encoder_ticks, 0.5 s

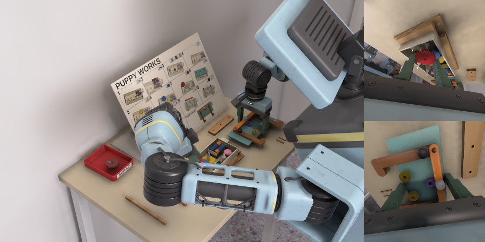R joints 120 36 -96 110 87 -84 -16, 471 -137 32, -1 -1 -100, 100 1 -1, 85. L joints 128 40 -107 93 -54 74 -87, 485 147 64, -34 -37 -87, 75 -66 -1, 39. Torso joints 351. Base. Camera -161 980 1068, 50 -59 -63, -77 -64 -1
3414,2453,952,3297,3040,1089,1865,85,3506,2502,832,3110,1431,2891,1060,39,351,0,0,2048

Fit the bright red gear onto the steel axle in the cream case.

3414,2453,953,3298,3041,1088,1865,76,3485,2499,828,3106,1418,2876,1052,29,351,0,0,2048
